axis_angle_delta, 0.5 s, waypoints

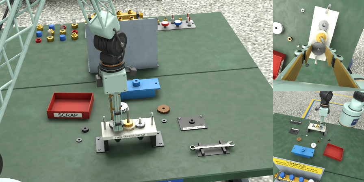R 126 -590 117, 0 0 -100, -84 54 0, 52. Base. Camera -879 233 1137, 60 -56 -57, -69 -72 -3

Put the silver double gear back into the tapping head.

position: 0.0 0.0 0.0; rotation: -0.72 -0.66 0.23 0.3; gripper: 6.9
base: 0.0 0.0 0.0
